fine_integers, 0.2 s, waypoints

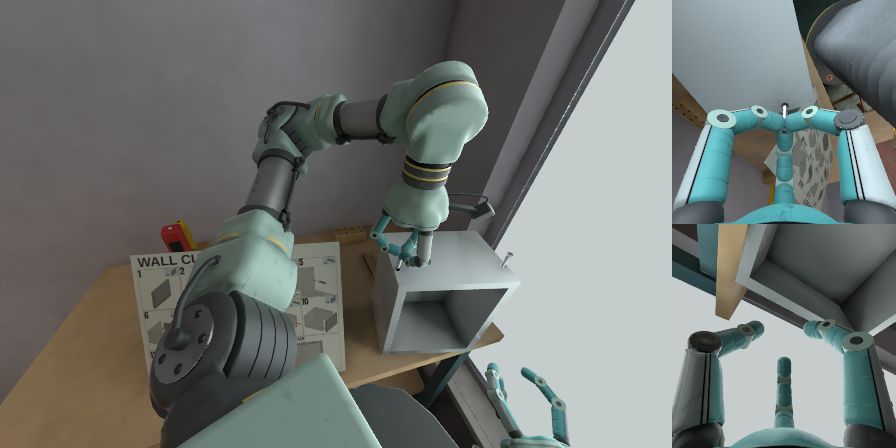R 444 42 884, 66 75 5, -2 -4 100, 50, tips 0 -33 147, 28 16 147, -28 16 146. L 331 256 1094, 0 3 -100, -34 -94 -3, 2, tips 0 9 131, 7 -4 131, -9 -4 131. Base. Head 57 36. Camera 72 75 1378, 44 68 -59, 84 -55 0
44382,4219,88357,6685,17559,18485,4958,0,-3317,14650,2819,1646,14675,-2808,1647,14649,33050,25643,109423,-30609,5375,116,211,0,926,13095,738,-369,13118,-874,-409,13080,0,0,0,9939,6259

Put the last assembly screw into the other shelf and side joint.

44389,4219,88354,6695,17567,18483,4981,0,-3312,14679,2820,1638,14668,-2768,1715,14627,33035,25712,108688,-30615,5364,110,0,0,571,12878,315,-108,12819,-356,-58,12689,-8,1,2,9919,6258
